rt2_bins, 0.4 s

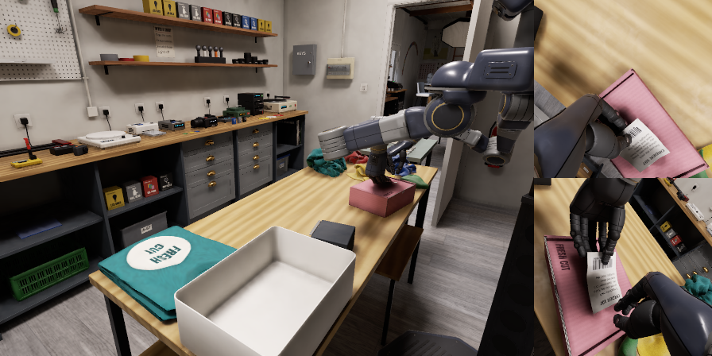R 441 -134 929, -6 -6 -100, 66 75 -8, 3, tips 15 37 124, 21 55 127, 4 56 125, -13 57 121, -28 58 109. L 434 -23 923, 10 -71 -69, 10 -69 72, 0, tips 15 -41 124, 20 -52 126, 4 -50 124, -12 -47 122, -27 -49 109. Base. Camera -311 983 1336, 80 -50 -33, -53 -85 -1

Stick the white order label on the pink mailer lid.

0 128 128 128 128 128 128 245 128 128 128 128 128 128 128 128 128 128 128 128 128 128 128 128 130 122 127 128 128 255 128 128 128 128 128 128 128 128 128 128 128 128 128 128 128 128 128 128
